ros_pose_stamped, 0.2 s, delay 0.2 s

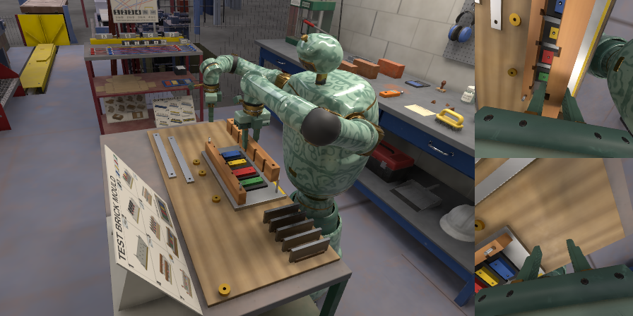R 424 -300 992, 0 0 -100, -30 -95 0, 46. L 405 58 1047, 1 1 -100, -100 -1 -1, 28. Base. Camera 818 854 1564, -35 -76 -54, -92 39 5
right_pose: {position: {x: 0.4238, y: -0.3003, z: 0.9919}, orientation: {x: 0.988, y: -0.153, z: -0.002, w: 0.002}}
right_gripper: {position: 0.0460}
left_pose: {position: {x: 0.4046, y: 0.0577, z: 1.0472}, orientation: {x: -0.709, y: 0.705, z: 0.000, w: 0.007}}
left_gripper: {position: 0.0279}
base: {forward: 0.0000, left: 0.0000, turn_left: 0.000}

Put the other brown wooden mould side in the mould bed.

right_pose: {position: {x: 0.4236, y: -0.3006, z: 0.9919}, orientation: {x: 0.988, y: -0.152, z: 0.000, w: 0.001}}
left_pose: {position: {x: 0.3387, y: 0.0004, z: 1.0416}, orientation: {x: -0.708, y: 0.706, z: 0.001, w: 0.005}}
left_gripper: {position: 0.0179}
